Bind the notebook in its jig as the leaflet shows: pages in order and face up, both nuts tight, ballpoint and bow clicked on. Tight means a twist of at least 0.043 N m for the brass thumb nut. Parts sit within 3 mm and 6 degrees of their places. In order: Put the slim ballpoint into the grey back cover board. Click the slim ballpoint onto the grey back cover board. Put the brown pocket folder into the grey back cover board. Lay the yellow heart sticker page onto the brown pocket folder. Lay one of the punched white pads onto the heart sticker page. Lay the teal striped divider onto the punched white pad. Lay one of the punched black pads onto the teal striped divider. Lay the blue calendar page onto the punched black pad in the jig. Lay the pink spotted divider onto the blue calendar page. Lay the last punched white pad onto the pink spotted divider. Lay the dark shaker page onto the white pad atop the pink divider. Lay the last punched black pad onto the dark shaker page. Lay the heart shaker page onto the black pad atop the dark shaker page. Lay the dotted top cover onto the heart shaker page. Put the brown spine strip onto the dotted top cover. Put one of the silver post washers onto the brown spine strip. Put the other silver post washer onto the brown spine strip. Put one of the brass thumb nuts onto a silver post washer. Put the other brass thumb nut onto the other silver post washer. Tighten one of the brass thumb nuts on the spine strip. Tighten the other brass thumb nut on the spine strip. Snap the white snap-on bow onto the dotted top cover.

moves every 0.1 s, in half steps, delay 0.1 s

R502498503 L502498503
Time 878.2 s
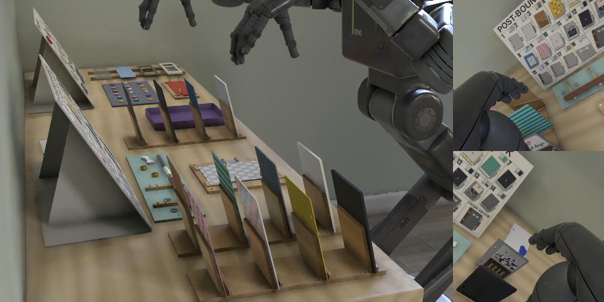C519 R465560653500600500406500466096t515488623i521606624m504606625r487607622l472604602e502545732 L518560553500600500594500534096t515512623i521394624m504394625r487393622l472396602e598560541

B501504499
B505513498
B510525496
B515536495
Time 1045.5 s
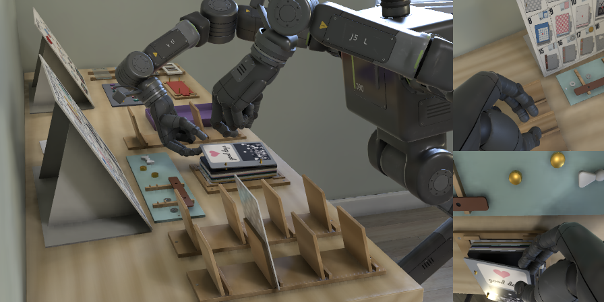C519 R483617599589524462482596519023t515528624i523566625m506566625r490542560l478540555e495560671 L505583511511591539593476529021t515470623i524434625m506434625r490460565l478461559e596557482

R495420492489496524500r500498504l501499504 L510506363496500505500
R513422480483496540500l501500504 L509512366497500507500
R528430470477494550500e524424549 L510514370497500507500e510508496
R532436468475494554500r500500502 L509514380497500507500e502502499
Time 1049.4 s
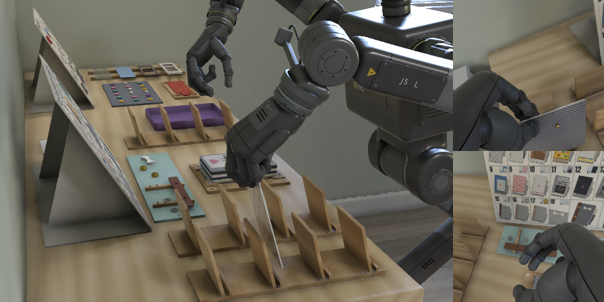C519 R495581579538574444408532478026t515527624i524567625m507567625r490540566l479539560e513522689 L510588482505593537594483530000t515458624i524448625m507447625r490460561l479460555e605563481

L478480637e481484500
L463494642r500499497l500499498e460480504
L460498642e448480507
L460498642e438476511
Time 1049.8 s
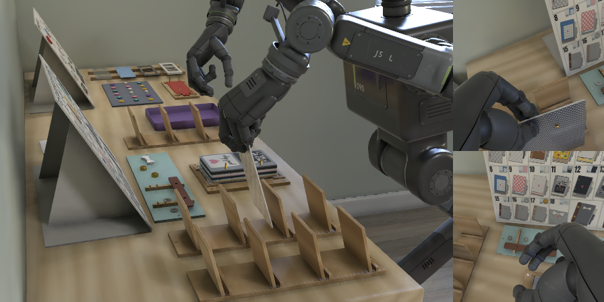C519 R495581580538574444408532478026t515527624i524567625m507567625r490540566l479539560e513522689 L504586509506593537594483530000t515458624i523448625m507447625r490459558l479459553e599559482

L463498642r500499498l500499498e430474516
L468498644501500497500e421472522
L477500643501500494500e420470527
L498504639504500488500r499498499
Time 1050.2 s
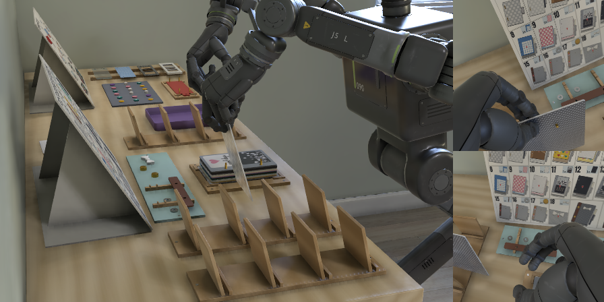C519 R495581580538574444408532478026t515527624i524567625m507567625r490540566l479539560e513522689 L498586536507593537594481530000t515458624i523448625m507447625r490458556l478458551e584553486

R501496502 L521508629506500484500
L531508601506500484500
L530506569504500488500
L518502536502500492500
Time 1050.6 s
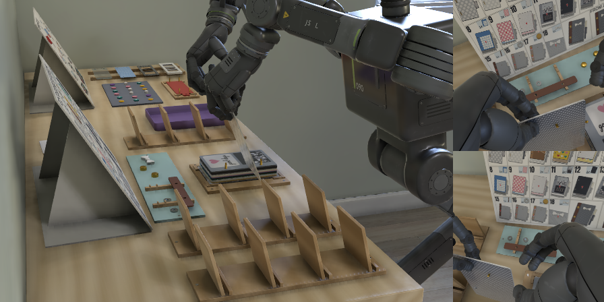C519 R495581580538574444408532478026t515527624i524567625m507567625r490540566l479539560e513522689 L502588557516590540591471529000t515458624i523448625m507447625r490457556l478458551e574550490

hold
hold
hold
hold
hold
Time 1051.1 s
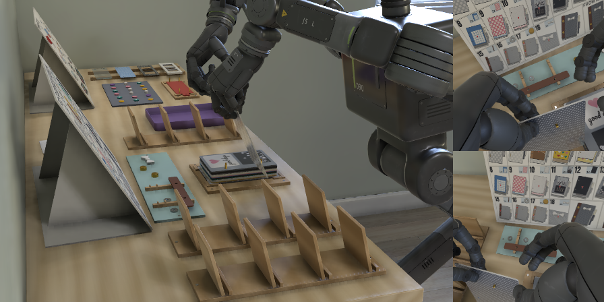C519 R495581579538574444408532478026t515527624i524567625m507567625r490540566l479539560e513522689 L503588558518590540591469529000t515458624i523448625m507447625r490457556l478458551e573550491

R510512494499502498500t500502500i500499500m500498500
R518526484501504497500t500504500i500497500m500495500
R524536475500506496500i500496500
R523532476501506497500t500504500m500495500e503484460 L503498501
R517520486499504498500i500496500m500495500
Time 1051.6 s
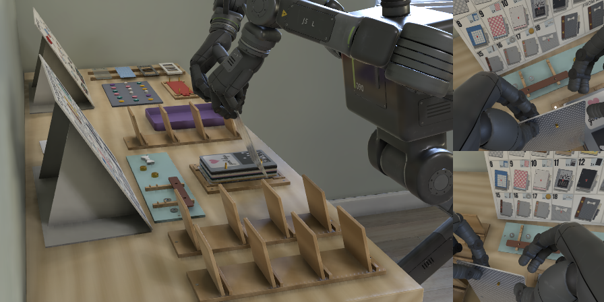C519 R498586576538573443408534481019t515530624i524564625m507563625r490540566l479539560e513520683 L503588558518590540591469529000t515458624i523448625m507447625r490457556l478458551e573550491

Rt500503500i500496500m500495500
R502500503t500503500i500496500m500495500
Rt500503500i500496500m500495500
Rt500503500i500496500m500495500
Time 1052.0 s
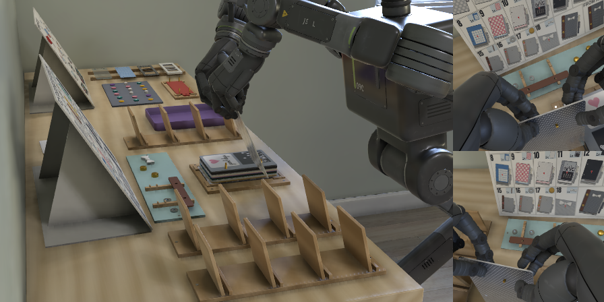C519 R499588575538573443408534482010t515534624i524559625m507557625r490540566l479539560e513519681 L504588558518590540591469529000t515458624i523448625m507447625r490457556l478458551e573550491

Rt500504500i500496500m500495500
Ri500496500
Rt500504500i500496500m500499499 Lt503474488i497514494m498514493
Rt500502500i500496500 Lt501492497i499504498m499504498
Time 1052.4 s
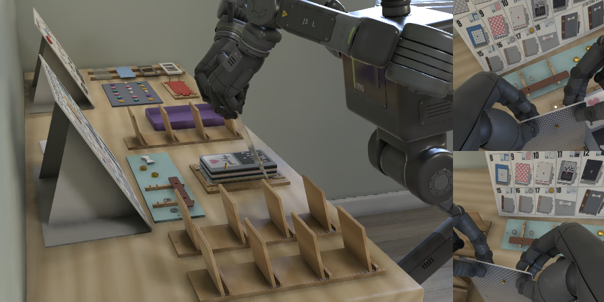C519 R499588575538573443408534482001t515537624i524555625m507552626r490540566l479539560e513519682 L503588558518590540591469529000t514458624i523448625m507447625r490457556l478458551e573550491

Rt501508498i499497499m499495498r500500499l500500499 Lt500501500i500499500m499500500
Rt502522491i497491496m498487494r500500497l500500497 Lt500501500i501498500m499499500
Rt505534481i496485492m498481489l501500497 Lt500501500i500498500m500498500
Rt505536479i496483491m499481488r500500497 Lt500501500i500498500m500498500
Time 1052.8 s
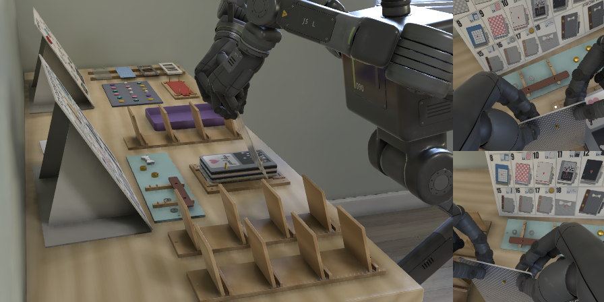C519 R499588575538573443408534482000t515540624i523552625m504551625r490540564l478539558e513519682 L503588558518590540591469529000t514461624i523445626m507445625r490457556l478458551e573550491

Rm500481488r500500497l501501498 Lt500506500i500493500m500494500r500501502l500501501
Rl500500498 Lt500512500i501489500m500489500r500502504l500502504
Rt504534480i495483491r500500497l500500498 Lt501515500i501486500m500486500r500503505l501503504
Rl500500498 Lr500501506l501501505
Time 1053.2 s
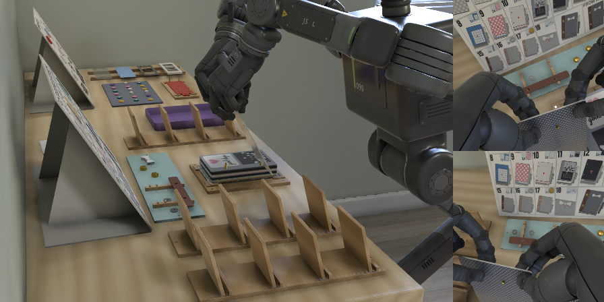C519 R499588575538573443408534482000t516541623i524552625m506551625r490540561l479540555e513519681 L503588558518590540591469529018t514469624i523436625m507436625r490458559l478460553e573550491

Rr500501497l500501498 Lm499495500
Lr500499503l500500503
Rr500501498l500501498 Lr500500502
Lr500500502l500500502
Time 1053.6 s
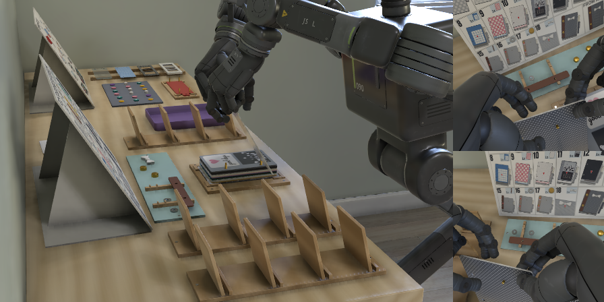C519 R499588575538573443408534482000t516541623i523552625m506551625r490541558l479541553e513519681 L503588558518590540591469529033t515477624i524429625m506429625r490459564l478461558e573550491

R499500506501500497500r499501498
R489510516504500488500 Lr500501501l501500501
R479520530507500474500
R469528541512500459500
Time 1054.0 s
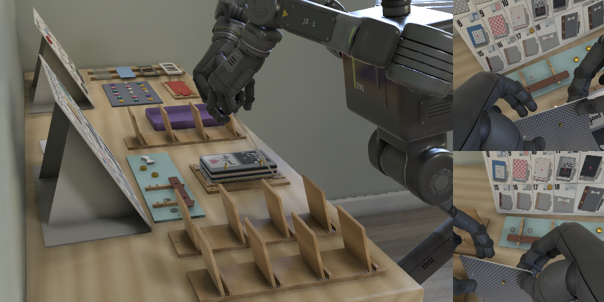C519 R498590577543571444411541483000t516541623i523552625m506551625r490542556l478541552e510524684 L504588558518590540591469529034t515477624i524429625m506429625r490460566l479461560e574550491

R464532547515498450500
R461534546516496443500
R461534546516496440500
R464538544520496438500
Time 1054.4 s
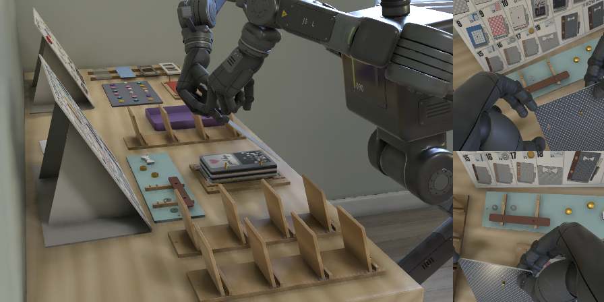C519 R491596586568556452432572488000t516541623i523552625m506551625r490542556l478541551e502540687 L503588558518590540591469529034t515477624i524429625m506429625r490460566l479461560e573550491

R471542544523498440500e472558463
R477548546527500442500
R481552548530502443500
R485560547531504445500t503534481r500501499l500501499
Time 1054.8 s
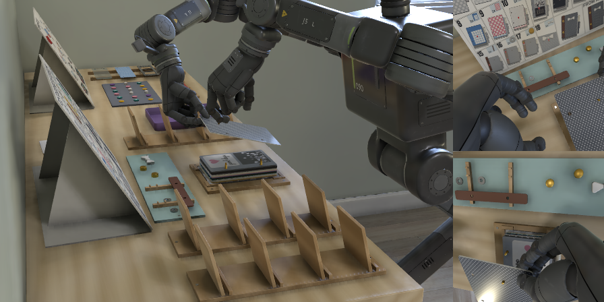C519 R486604595586532459466594502000t516541623i523552625m506551625r490542556l478541551e497551680 L503588558518590540591469529034t515477624i524429625m506429625r490460566l479461560e574550491

R489566545530504450500
R493564533522502467500
R497552518513500482500
R503530508506500494500
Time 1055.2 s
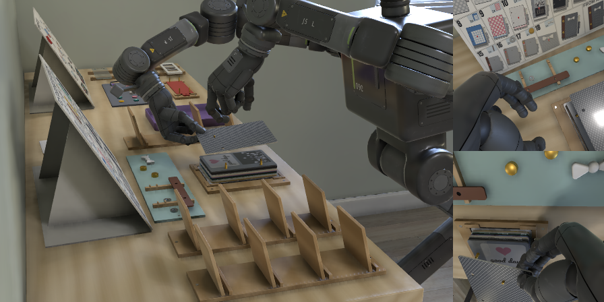C519 R484616602591516461490598517000t515541623i523552625m506551625r490543555l478542551e494563674 L503588558518590540591469529034t515477624i524429625m506429625r490460566l479461560e574550491

hold
R501500502
hold
hold
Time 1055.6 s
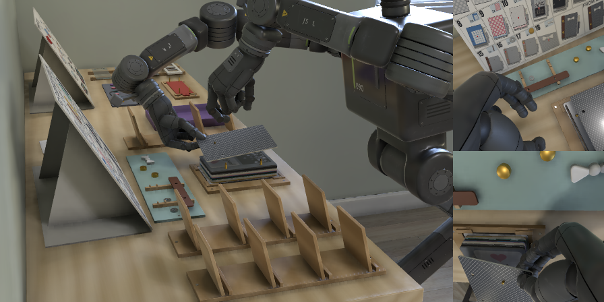C519 R484618602591516461491598518000t515541623i523552625m506551625r490543555l478542551e494564673 L503588558518590540591469529034t515477624i524429625m506429625r490460566l479461560e574550491

hold
hold
L501500502
hold
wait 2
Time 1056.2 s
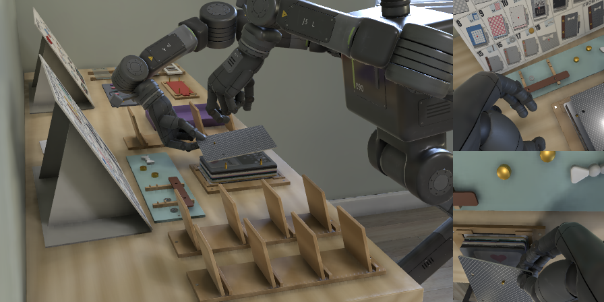C519 R484618602591516462491598519000t515541623i523552625m506551625r490543555l478542551e494564673 L503588558518590540591469529034t515477624i524429625m506429625r490460566l479461560e574550491

R506494494500498507500
R506492487501496513500e502476489
R508490483504494517500
R507492486502494515500t502533481
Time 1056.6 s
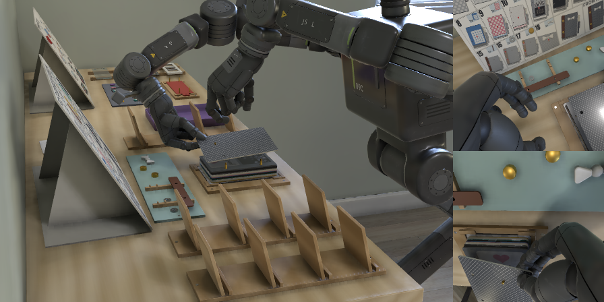C519 R485617600591522464484597519000t515541623i523552625m506551625r490543555l478542551e495560672 L503588558518590540591469529034t515477624i524429625m506429625r490460566l479461560e574550491

R505494490502496511500 L501498502
R502496496502498506500
hold
hold
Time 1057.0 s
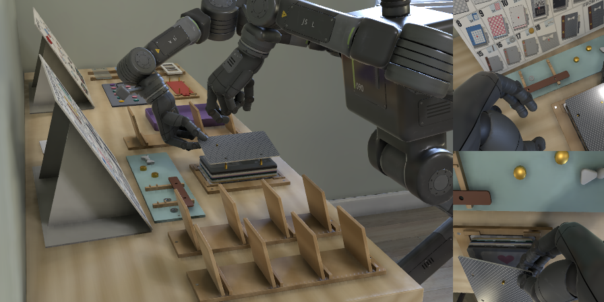C519 R485617598590527466479596520000t515541623i523552625m506551625r490543555l478542551e495558671 L503588558518590540591469529034t515477624i524429625m506429625r490460566l479461560e573550491

hold
R503506501
R503514501501500502500
R503518501
R503514501
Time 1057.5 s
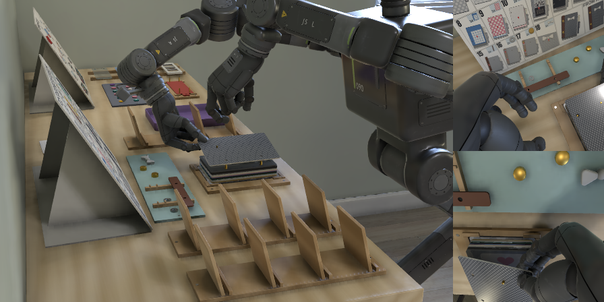C519 R485619598590528466478595520000t515541623i523552625m506551625r490543555l478542551e495559670 L503588558518590540591469529034t515477624i524429625m506429625r490460566l479461560e573550491

R503508501
hold
hold
hold
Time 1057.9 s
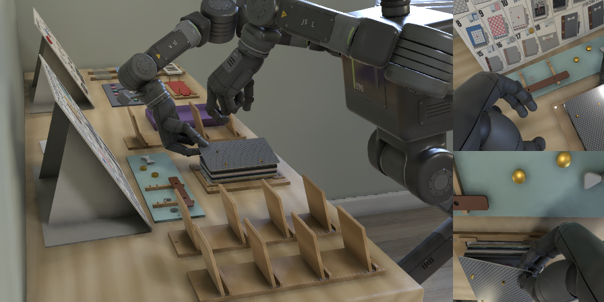C519 R486620598590528466478595521000t515541623i523552625m506551625r490543555l478542551e495560670 L503588558518590540591469529034t515477624i524429625m506429625r490460566l479461560e573550491

R501496502t500518492i498491496m499490494 L484510505493500504500t500498500i500502500m500501500
R501492502t501500500i500499500m500499500 L464526511484502508500t501489498i500506499m500505499r500500499l500500499
R501490502t500499500i500501500m500501500 L437548521471506514500t500498500i500502500m500501500r500500501l500500499e438490537
R502490503t500499500i500502500m500502500 L419562526461508518500t501489498i499506499m500506499r500500498l500500499e422488552
R502492503t500499499i500502499m500502499 L410572527456508521500t499505501i500498500m500499500r500500501l500500501
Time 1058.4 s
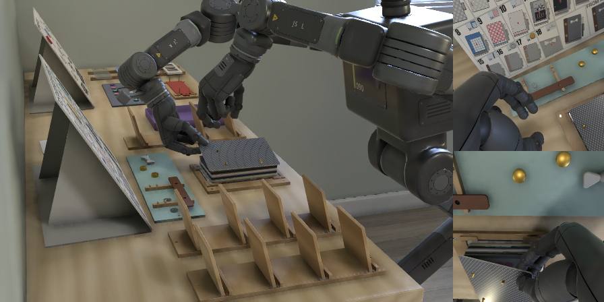C519 R486619598590528466478595521000t516538624i523554625m507552626r490543555l478542551e495559671 L494595560513595528593479530025t516472623i524432625m506432625r490460566l479461559e563548497

R499492503i500503500m500502500 L412578525459508521500
R485490507t499492500i500509500m499511500r500499504l501498503 L426582519467506519500m500497501r500500501
R471490511t499489501i500512501m499514500l500499503 L447584510478504514500
R471468514497500502500r500498507l501498506 L469572503488502508500
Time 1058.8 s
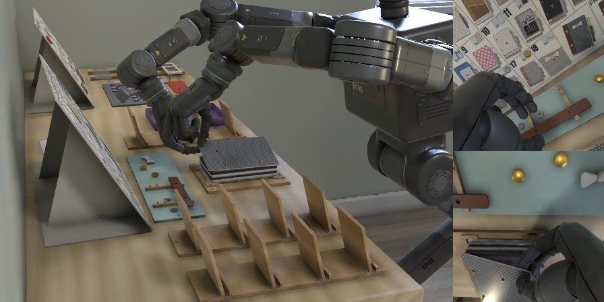C519 R484618599590528466478595521012t515534623i523560625m507560625r490542558l478541552e495560670 L478611563502600503596497528030t515475624i524431625m506431625r490460566l478461560e550552507

R481442515493500507500m500505500r500499504l500499503e507470515 L483558499e481528512
R506438525480500520500 L494532499
R530454533468502532500r500500502l500500502
R546472542459502540500
